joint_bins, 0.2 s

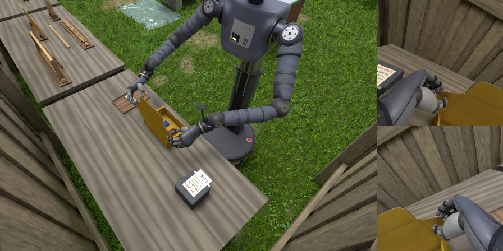R joints 22 39 -25 93 33 -30 83, 663 -241 167, 49 73 -48, 83 -56 0, 20, tips 15 28 124, 21 63 125, 4 63 125, -12 62 122, -28 67 109. L joints 44 26 -53 78 34 -25 87, 700 46 167, 28 -83 -49, -95 -32 0, 18, tips 15 -29 125, 21 -63 125, 4 -61 126, -12 -64 122, -28 -66 109. Torso joints 812. Base. Camera 1095 489 1005, -46 -40 -79, -66 75 1

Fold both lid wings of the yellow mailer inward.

127 127 128 127 127 129 128 33 128 130 128 128 126 128 128 126 128 128 125 128 128 125 128 128 127 128 127 127 129 128 22 128 126 128 128 130 128 128 131 128 128 130 128 128 130 128 129 128 128 128
